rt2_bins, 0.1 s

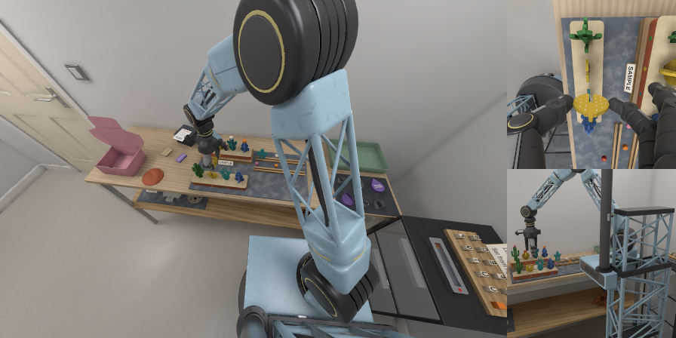R 521 436 1006, 0 -1 -100, 99 -13 1, 53, tips 0 -40 176, 30 95 176, 0 37 178, -30 95 177. Camera 13 208 1650, 59 4 -81, 7 -100 0

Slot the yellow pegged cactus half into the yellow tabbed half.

0 127 134 121 128 128 131 192 128 128 128 128 128 128 128 128 128 128 128 128
